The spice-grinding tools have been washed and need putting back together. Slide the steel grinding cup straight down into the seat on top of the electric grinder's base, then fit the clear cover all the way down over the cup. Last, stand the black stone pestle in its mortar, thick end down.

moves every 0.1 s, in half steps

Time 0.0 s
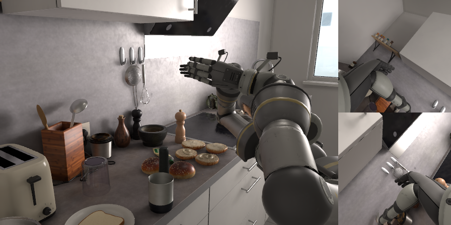C514 R513523544401498488488505599080t513490603i518589604m503590605r489590602l476588586e566583577 L523512445459496591587528541081t513510603i518411604m503410605r489410602l476412586e543553345

hold
E493502
E480505
E471508
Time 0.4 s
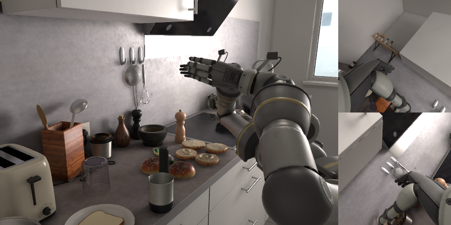C514 R513523544401498488488505599080t513490603i518589604m503590605r489590602l476588586e566583577 L523512445459496591587528541081t513510603i518411604m503410605r489410602l476412586e543553345

E474507
hold
hold
hold
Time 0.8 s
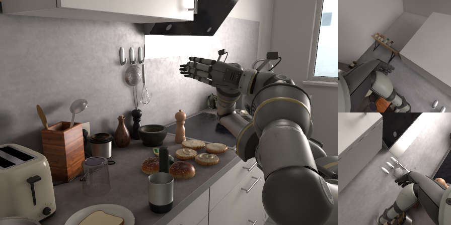C514 R513523544401498488488505599080t513490603i518589604m503590605r489590602l476588586e566583577 L523512445459496591587528541081t513510603i518411604m503410605r489410602l476412586e543553345

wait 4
Rt500498500i500503499m500501500
Rt500492496i500510495m500506497r500503499l500501499
Rt499486492i500514492m500510494r500510495l499506496
Rt498484489i500517488m500516489r500513492l499509493
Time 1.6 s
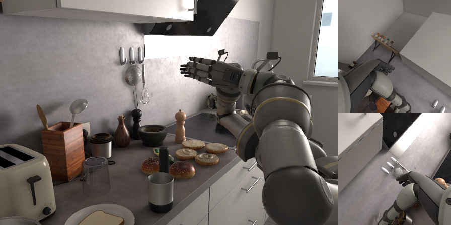C514 R513523544401498488488505599080t512479598i518598600m503597601r489596599l476590584e566583577 L523512445459496591587528541081t513510603i518411604m503410605r489410602l476412586e543553345

Rt500487490i500513490m500512491r500514490l498515487
Ri500509492m500509493
Ri500505494m500506495r500507494
Rt500499498i500502496r500505496l500504495
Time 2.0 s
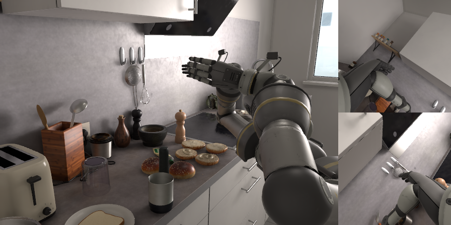C514 R513523544401498488488505599080t512469590i517609593m503610591r489609590l474603573e566583577 L523512445459496591587528541081t513510603i518411604m503410605r489410602l476412586e543553345

Rt501499499i500502496l500503496
Rt501500500i500496502m500499501r500498501l501498502
R490496492502496498500t500504504i500493505m500495504r500494505l501495505 L498502486
R477492481506490494500t500508507i500490508m500492507r500491507l501495505 L493506468
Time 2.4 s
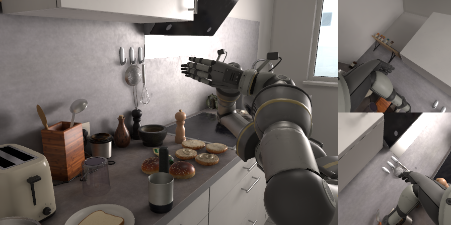C514 R511523543401500486486504599080t513471591i517604595m503608593r489607592l476599577e566582577 L522513443459496591587528541081t513510603i518411604m503410605r489410602l476412586e544553344

R465490461510484490500t500510508i500496504m500490508r500495504l501496504 L489508454
R459492447514478486500t500508506i500496503m500495504r500494504 L487508448
R458502437516474484500t500504503i500497501m500499500 L487508446
R460512431516472484500t500502500i500493503m500497501 L486508444
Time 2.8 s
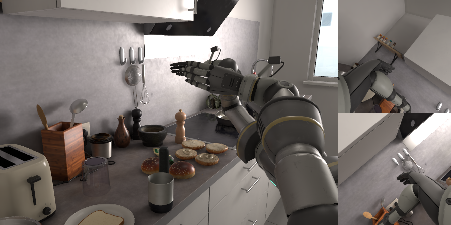C514 R503523531405513470469496595080t513480599i517598599m503601598r489600596l477596580e571573576 L519514432459496591587528541081t513510603i518411604m503410605r489410602l476412586e549561335

R464522429516472484500t500496497i500499501m500497502 L486508444
R468530429516472484500t500499499i500501500 L486508444
R472536433516472484500t500505502i500499500m500499500 L485508446e549534461
R476542435516472484500t500501501i500501499m500501500 L487508446
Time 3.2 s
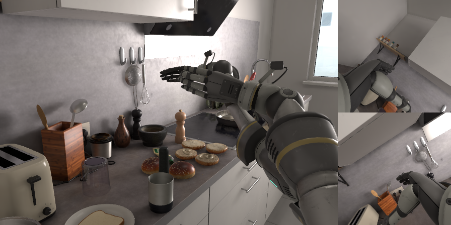C514 R496530515416529454449490586080t513482599i517596600m503598600r489599597l477596580e573565575 L516516420459496591587528541081t513510603i518411604m503410605r489410602l476412586e559570326

R478548437516474484500t500500501m500501500 L489508454
R480552437516474484500 L491506466
R482554440516472484500m500499500 L493504480
R484556442516472484500
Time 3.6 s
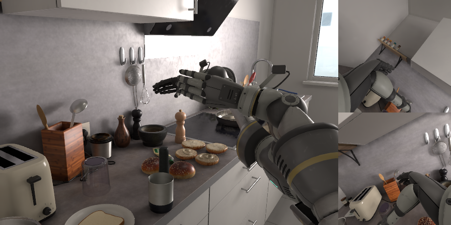C514 R493540502429543444434488574080t513480599i517598599m503599600r489599597l477596579e572560573 L515517414459496591587528541081t513510603i518411604m503410605r489410602l476412586e566574322

R486560444516472484500t500500499
R486562444516472484500
R489564446516472482500
R491564448516472482500
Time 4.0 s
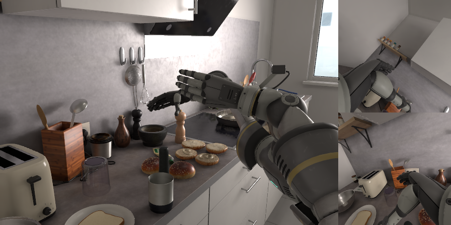C514 R491556488451560436417490555080t513481598i517598599m503598600r489599597l477596579e569555571 L515517414459496591587528541081t513510603i518411604m503410605r489410602l476412586e566574322

R491566448516472484500
R491568450516474484500
R493568452516474484500
R495568452516472484500
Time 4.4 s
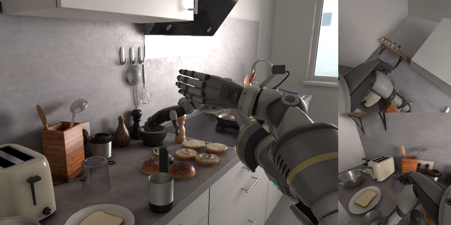C514 R490572477473572437407496536080t513481598i517598599m503598600r489599597l477596579e564549566 L515517414459496591587528541081t513510603i518411604m503410605r489410602l476412586e566574322

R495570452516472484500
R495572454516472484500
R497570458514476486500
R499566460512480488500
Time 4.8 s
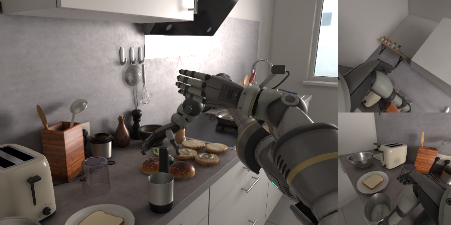C514 R490588468493581442402504517080t513481598i517598599m503598600r489599597l477596579e555542559 L515517414459496591587528541081t513510603i518411604m503410605r489410602l476412586e566574322

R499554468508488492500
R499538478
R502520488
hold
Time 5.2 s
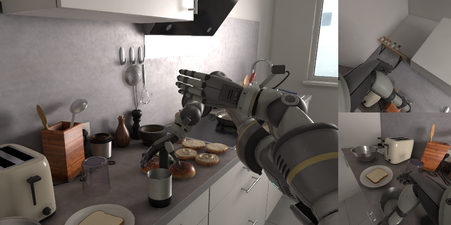C514 R490595463498583444401506513080t513481598i517598599m503598600r489599597l477596579e549539554 L515517414459496591587528541081t513510603i518411604m503410605r489410602l476412586e566574322

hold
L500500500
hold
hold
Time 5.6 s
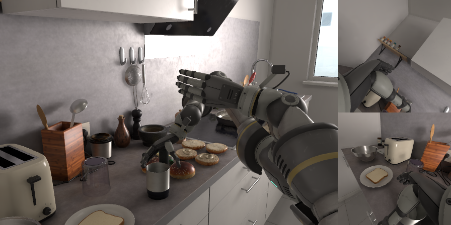C514 R490595463497583444401506514080t513481598i517598599m503598600r489599597l477596579e549539554 L515517414459496591587528541081t513510603i518411604m503410605r489410602l476412586e566574322

hold
R498500504502494502500t500501501i500499501m500499501r500499501l500499501
R496500510506486502500t500504502i500498501m500499500
R496498514510478504500t500501501i500499501m500499501
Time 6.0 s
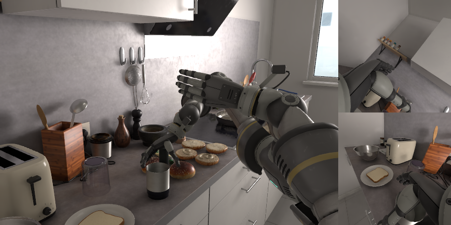C514 R490595465500584446400505507080t513482599i517597600m503597601r489598598l477595580e550540555 L515517414459496591587528541081t513510603i518411604m503410605r489410602l476412586e566574322

R496496516512472504500t500504501i500498501m500499500
R495496520514468504500t500509503i500495502m500497501
R495496522514466504500t500499499i501500500m500501500
R495496520514466504500i500502499m500501500
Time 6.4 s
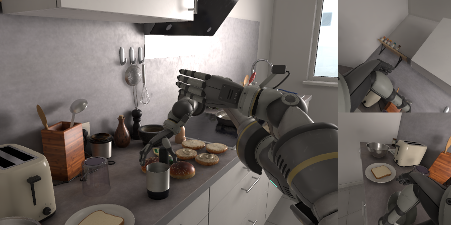C514 R489594470510589456401502483080t513486600i518595601m503597601r489598598l477595580e551545559 L515517414459496591587528541081t513510603i518411604m503410605r489410602l476412586e566574322

R497496520514466506500t500494498i500503499
R497496520514466506500
R496500518514466504500
R496502514514470504500
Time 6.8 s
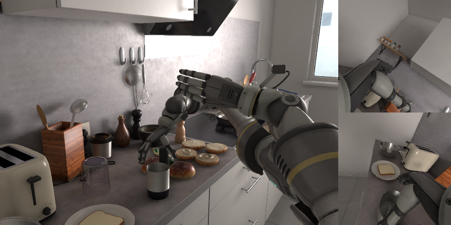C514 R488594474516594469409502459080t513481599i518597600m503597601r489598598l477595580e549550561 L515517414459496591587528541081t513510603i518411604m503410605r489410602l476412586e566574322

R496506510512474504500
R498514510508482504500
R498524510504490502500
R500534506
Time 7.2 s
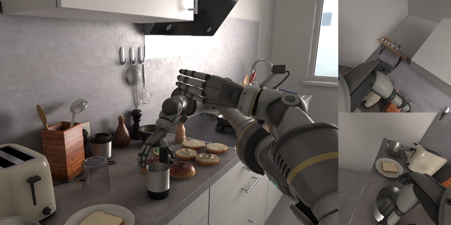C514 R488598476517595476414503449080t513481599i518597600m503597601r489598598l477595580e548552562 L515517414459496591587528541081t513510603i518411604m503410605r489410602l476412586e566574322

R500540500
R500540498
R502534498
R502520500
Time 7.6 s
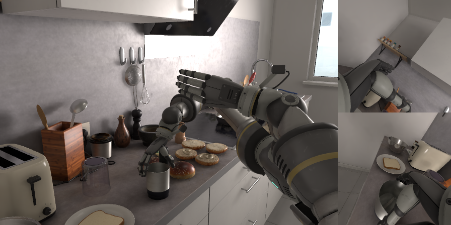C514 R488605476517595476414503449080t513481599i518597600m503597601r489598598l477595580e546554562 L515517414459496591587528541081t513510603i518411604m503410605r489410602l476412586e566574322

hold
hold
Rt500502501i500497502m500498501r500497501
Rt500506503i500494504m500495503r500494503l500496503
Rt500505503i500493504
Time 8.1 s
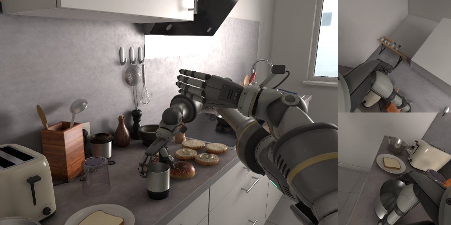C514 R488606476517595476414503449080t512485601i518593602m503594603r490594600l477593582e546554562 L515517414459496591587528541081t513510603i518411604m503410605r489410602l476412586e566574322

Ri500492503m500495503r500496503l500496503
Rt500503502i500498501m500495502r500496502l500495503
Rt500506502m500495501r500495501l500495504
Rt500502501m500495501r500495500
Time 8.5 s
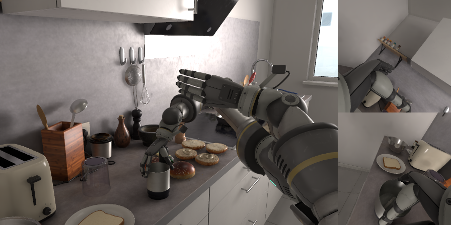C514 R488606476517595476414503449080t512487602i518592603m503588605r490588602l476588586e546554562 L515517414459496591587528541081t513510603i518411604m503410605r489410602l476412586e566574322

Rm500495500r500495500
Rm500499500r500494500l500497502
Rt500514504i500492503m500498500r500497500
Rt500527505i500486504m500495501
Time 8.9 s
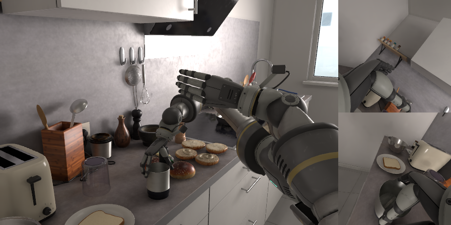C514 R488605476517595476414503449080t513489603i518590604m503586605r490583602l477583588e546554562 L515517414459496591587528541081t513510603i518411604m503410605r489410602l476412586e566574322

Rt501537504i499481505m500491501
Rt499531503i499484504r500498501
Rt499530502i499482504m500488500r500492501l500499500
Rt498531502i499480504m501487500l500498501
Rt498532502
hold
R500502502
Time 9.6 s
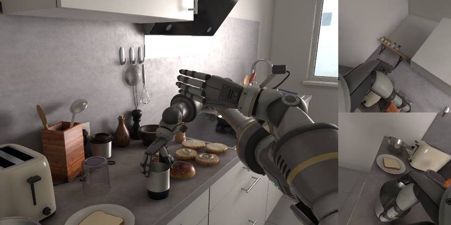C514 R488605476517595476414503449080t514493604i518587605m504585606r489582602l477581589e546554562 L515517414459496591587528541081t513510603i518411604m503410605r489410602l476412586e566574322

R500486502
R498466500500502500500t498533502i499484503r501493501
R486442494500508502500
R470428489502514502500
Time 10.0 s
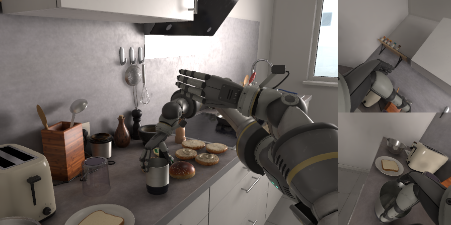C514 R487598476516596475413503452079t512493604i518586605m504585606r489582602l477581589e547552561 L515517414459496591587528541081t513510603i518411604m503410605r489410602l476412586e566574322

R452424491502524502500
R438426502500532502500
R432428516500536502500
R431434530500536502500
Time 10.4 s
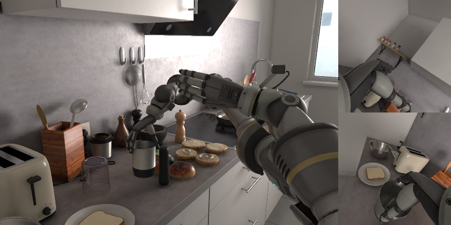C514 R474582476510596473404502472079t512493604i518586605m504585606r489582602l477581589e546541553 L515517414459496591587528541081t513510603i518411604m503410605r489410602l476412586e566574322

R431442544500536504500
R431450556502536504500
R436458566502536502500
R440464572500534502500
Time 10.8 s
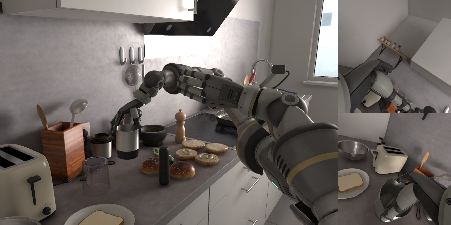C514 R459571487501596472400500499079t512493604i518586605m504585606r489582602l477581589e545536548 L515517414459496591587528541081t513510603i518411604m503410605r489410602l476412586e566574322

R444472580500536504500
R448478583502536504500
R450482585502536504500
R452486587502536502500
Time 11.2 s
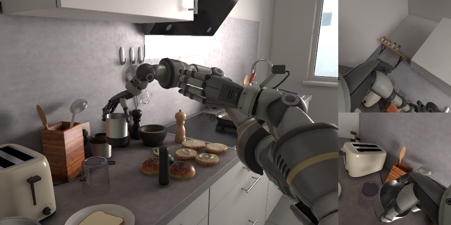C514 R447566505491596474403498526079t512493604i518586605m504585606r489582602l477581589e544535547 L515517414459496591587528541081t513510603i518411604m503410605r489410602l476412586e566574322

R454492589502536502500
R454496589500536504500
R456502591500536504500t500532502i499486503m499488500r502493501
R458504591502534502500
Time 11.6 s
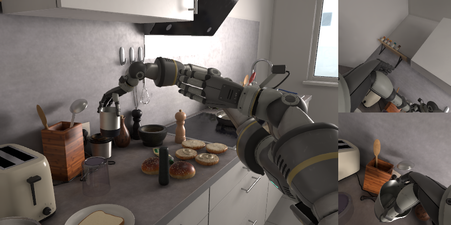C514 R437565525483596477414496551079t512493604i518586605m504585606r489582602l477581589e541535545 L515517414459496591587528541081t513510603i518411604m503410605r489410602l476412586e566574322

R458510589502534502500
R458514589502536504500
R458520587502536504500e458526487
R458524583500534502500e452536485
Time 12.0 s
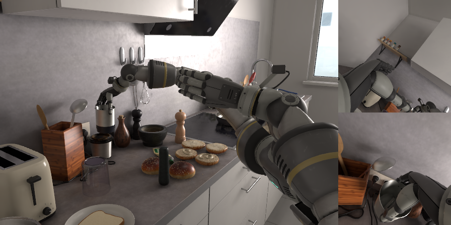C514 R428567543476596483428494569080t512493604i518587605m503585606r490582603l477581589e533539541 L515517414459496591587528541081t513510603i518411604m503410605r489410602l476412586e566574322

R460530571500530502500e451536481
R466528557502524502500
R475522541502516502500
R483516526500508502500
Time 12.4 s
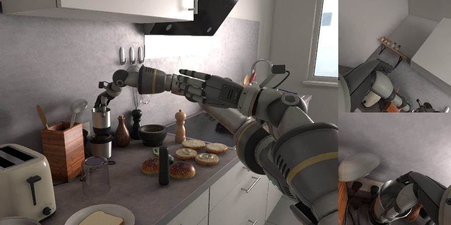C514 R419574558472595489445494583080t512493604i518587605m503585606r490582603l477581589e523547537 L515517414459496591587528541081t513510603i518411604m503410605r489410602l476412586e566574322

R490510512500504500500
hold
Rt500531502r501494501
hold
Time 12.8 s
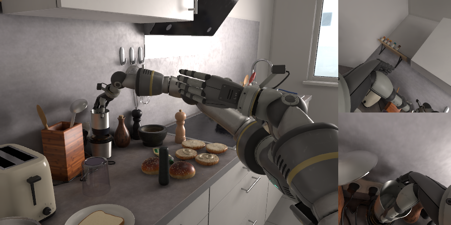C514 R418575560472595489446494584080t512493604i518587605m503585606r490582603l477581589e521548536 L515517414459496591587528541081t513510603i518411604m503410605r489410602l476412586e566574322

hold
R500504500502500502500
R500508498504500504500
R500510498504500504500
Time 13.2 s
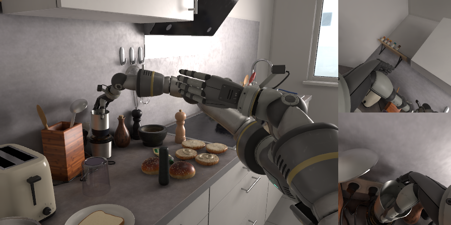C514 R418576560470595491446491584080t512493604i518587605m503585606r489582603l477581589e522548537 L515517414459496591587528541081t513510603i518411604m503410605r489410602l476412586e566574322

R500508498
R500508498
R500506498
R502504498
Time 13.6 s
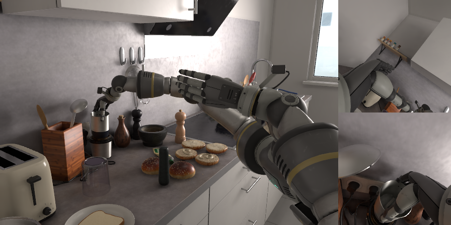C514 R418578560470595492446490584080t512493604i518587605m503585606r489582603l477581589e523548538 L515517414459496591587528541081t513510603i518411604m503410605r489410602l476412586e566574322

R504502496
R504502494
R504502494
R504502494t500530502i498486503m500487500
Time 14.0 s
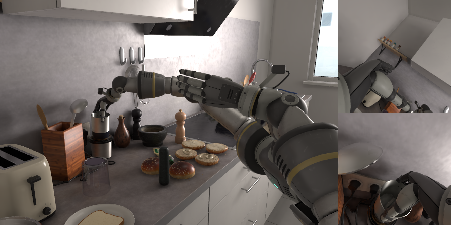C514 R419579558470595492446490584080t512494604i518587605m503585606r489582603l477581589e524547539 L515517414459496591587528541081t513510603i518411604m503410605r489410602l476412586e566574322

R502500498498500498500
R500502502496500496500
R496504504492500494500
R494504506490500494500
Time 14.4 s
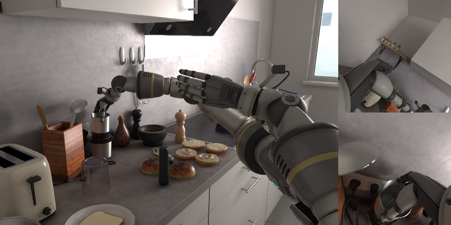C514 R418580559472595488446495584079t512494604i517588605m503585606r489582603l477581589e523548538 L515517414459496591587528541081t513510603i518411604m503410605r489410602l476412586e566574322

R494504508490500494500
R494504506490500494500
R496506504492500496500
R498506502496500496500
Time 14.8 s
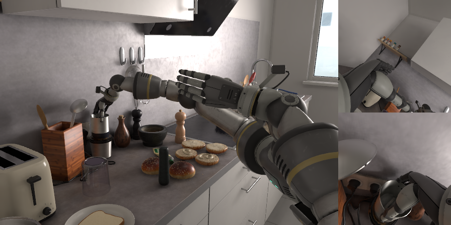C514 R417581561475595483446501584079t512494604i517588605m503585606r489582603l477581589e519552536 L515517414459496591587528541081t513510603i518411604m503410605r489410602l476412586e566574322

R500506502
R500506500
R500502500498500500500
hold
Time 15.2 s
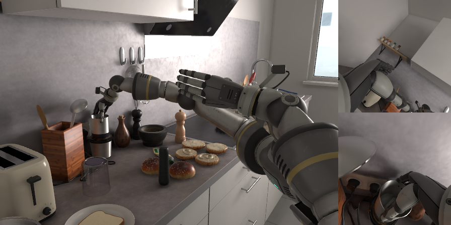C514 R417582561476595483446502584079t512494604i517588605m503585606r489582603l477581589e518553535 L515517414459496591587528541081t513510603i518411604m503410605r489410602l476412586e566574322

R502500498
Rt499528502m500486501
hold
hold
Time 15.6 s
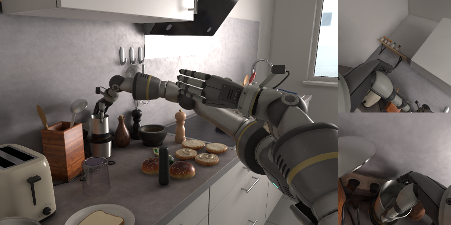C514 R417582561476595483446502584080t512494604i517588605m503585606r489583603l477581589e518553535 L515517414459496591587528541081t513510603i518411604m503410605r489410602l476412586e566574322

hold
hold
Rt499518502i500490502m500491500r501495501
Rt500506501i500497501m500497500r500499500
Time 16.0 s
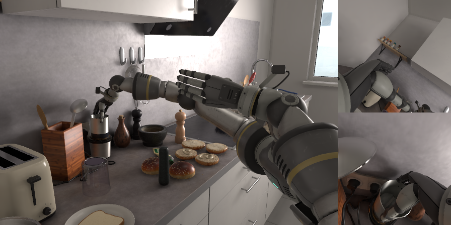C514 R417582561476595483446501584080t512494604i517587605m503586606r489583603l477581589e518553535 L515517414459496591587528541081t513510603i518411604m503410605r489410602l476412586e566574322

Rt500499500i500501500m499500500r500501500
Rm500501500l500501500
Ri499499500r500501500l500501499
Rt500501500i499499500m500501500r500501500l500502499
Rt500499500i499501499m500503499r500503500l500504498
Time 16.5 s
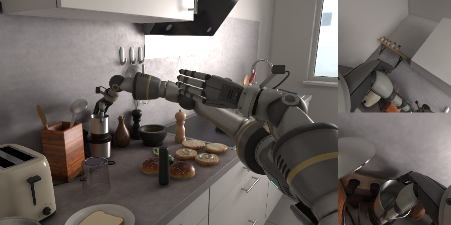C514 R417581561476595482446502584080t513490603i518591604m503588606r489585603l477581589e518553535 L515517414459496591587528541081t513510603i518411604m503410605r489410602l476412586e566574322

Rt499493497i499505497m500507497r500508498l500507496
Rt500491495i500506495m500507496r500510496l499512493
Rt500494496i500507494
Rt500498498i500506494m500502499
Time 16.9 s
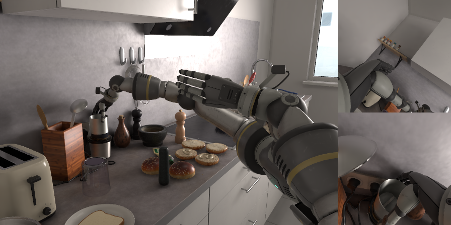C514 R417582561476595482446502584080t513483599i517596599m503595602r489595599l476592583e518553535 L515517414459496591587528541081t513510603i518411604m503410605r489410602l476412586e566574322

Rt500501500i500501500
Rt500501501i500498503
hold
hold
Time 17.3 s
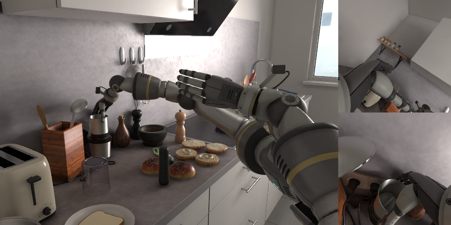C514 R417582561476595482446502584080t512483600i517596600m503595602r489595599l476593582e518553535 L515517414459496591587528541081t513510603i518411604m503410605r489410602l476412586e566574322

hold
R504480502
R508458504
R512440500
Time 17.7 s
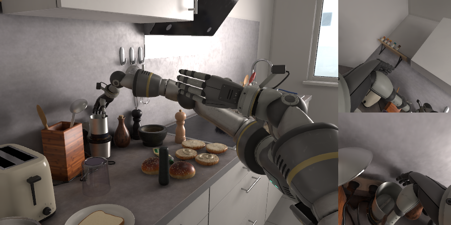C514 R418576562476595482446502584080t512484600i517595601m503595602r489595599l476593582e518552534 L515517414459496591587528541081t513510603i518411604m503410605r489410602l476412586e566574322

R516438490t500498499i500501499m500502499r500502499l500501499
R523450467496500504500t500495497i500505497m500505497r500506497l501504497
R531466447494500508500t500492495i500508494m500508494r501508495l500507493
R536478431494500508500m500507495r501507495
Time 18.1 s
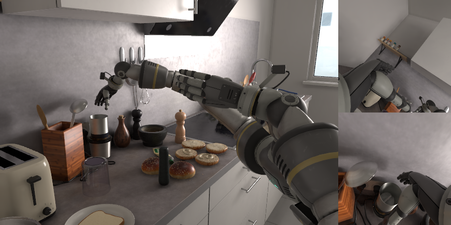C514 R423566555473594480446502584080t512479598i517600598m503600599r489601596l477596580e525544537 L515517414459496591587528541081t513510603i518411604m503410605r489410602l476412586e566574322

R538492415492500508500t499496497
R535506403490500510500t500498498e553472529
R533514401490500510500e539486525
R531522401492498510500e528486513
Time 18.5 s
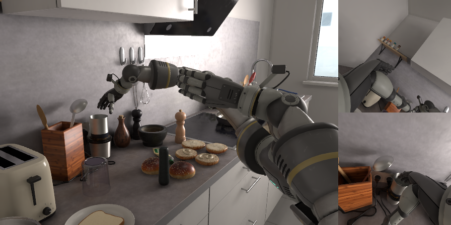C514 R430566535466591475446503584080t512474594i517603595m503604596r490605593l476598578e536538543 L515517414459496591587528541081t513510603i518411604m503410605r489410602l476412586e566574322

R527530401492498510500l499503497e518486504
R523538401490500510500e506500506
R519544403490500510500e494508502
R516552410492500510500e490504494
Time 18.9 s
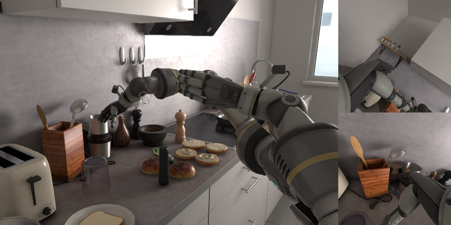C514 R436574513459586469445504584080t512474594i517604595m503604596r490605593l476600576e538537544 L515517414459496591587528541081t513510603i518411604m503410605r489410602l476412586e566574322

R510556412492500510500e478512493
R506558416490500510500e470518491
R500562428490500508500e462530491
R494556444494500506500e464528489
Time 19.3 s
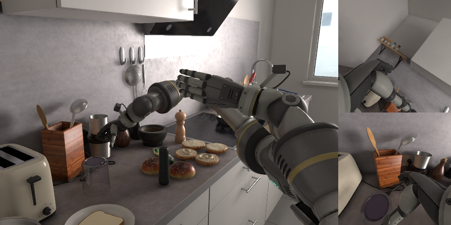C514 R437588494452580464445505583080t512474594i517604595m503604596r490605593l476600575e531541541 L515517414459496591587528541081t513510603i518411604m503410605r489410602l476412586e566574322

R491544464496500504500e474522493
R493522478e482516494
R498510492
hold
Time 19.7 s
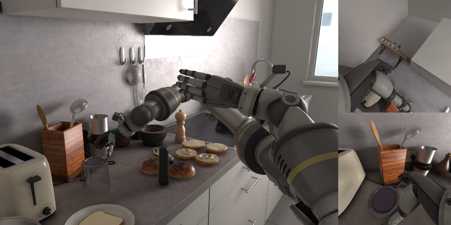C514 R436593490451579463445505583080t512474594i517604595m503604596r490605593l476600575e527545540 L515517414459496591587528541081t513510603i518411604m503410605r489410602l476412586e566574322

hold
hold
hold
R492516494e488516500
